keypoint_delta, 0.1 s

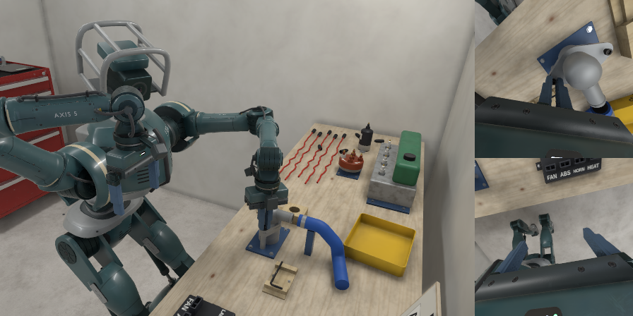R -208 420 669, 0 100 0, -41 0 -91, 110. L 94 608 828, 0 100 -1, 95 0 31, 9. Base. Camera 1480, 1 43 90, 100 -3 0

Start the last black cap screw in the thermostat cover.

R500500500 L500499501513500505485500495 B500500500
